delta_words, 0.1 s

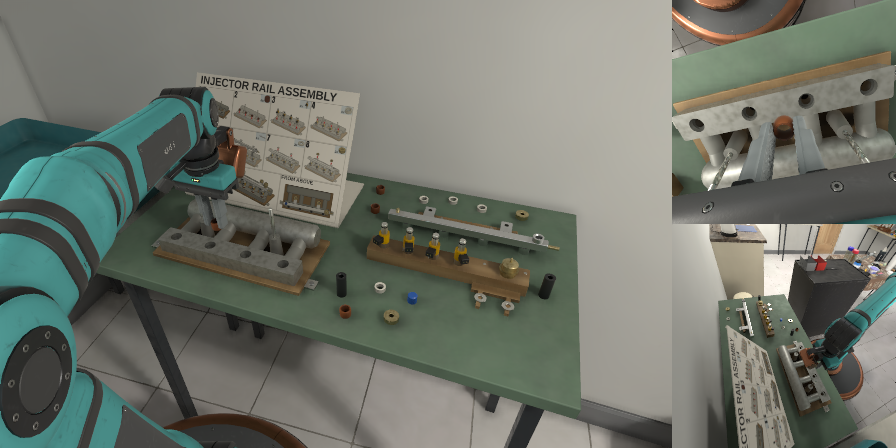R -252 553 714, 1 100 -1, -93 2 37, 21. Camera 671, -2 62 78, 100 3 0

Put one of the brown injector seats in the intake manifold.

R left 63 down 15 away 25 tipleft 1 close 20
